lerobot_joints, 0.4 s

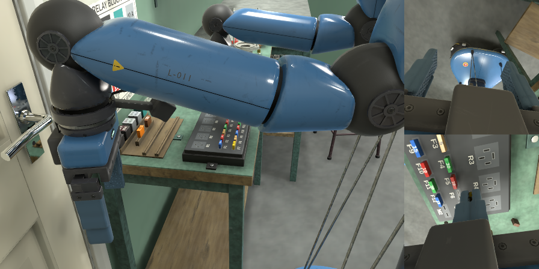R joints 15 -10 108 0 -98 -90, 365 -292 888, 0 0 -100, 97 -26 0, 4. L joints -5 21 87 0 -109 5, 558 171 988, 0 0 -100, 0 -100 0, 94. Torso joints 805. Base. Camera 438 538 1303, -2 -86 -51, -100 5 -4
{"right_j1.pos": 14.9, "right_j2.pos": -9.8, "right_j3.pos": 107.6, "right_j4.pos": 0.1, "right_j5.pos": -97.6, "right_j6.pos": -89.8, "right_grip.pos": 4, "left_j1.pos": -5.3, "left_j2.pos": 21.5, "left_j3.pos": 87.1, "left_j4.pos": 0.0, "left_j5.pos": -108.6, "left_j6.pos": 5.3, "left_grip.pos": 100, "t1.pos": 805.0, "forward.pos": 0.0, "left.pos": 0.0, "turn_left.pos": 0.0}

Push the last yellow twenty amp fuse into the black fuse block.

{"right_j1.pos": 15.9, "right_j2.pos": -13.2, "right_j3.pos": 108.4, "right_j4.pos": 0.0, "right_j5.pos": -95.3, "right_j6.pos": -90.8, "right_grip.pos": 0, "left_j1.pos": -5.3, "left_j2.pos": 21.5, "left_j3.pos": 87.0, "left_j4.pos": 0.0, "left_j5.pos": -108.6, "left_j6.pos": 5.3, "left_grip.pos": 100, "t1.pos": 805.0, "forward.pos": 0.0, "left.pos": 0.1, "turn_left.pos": 0.0}
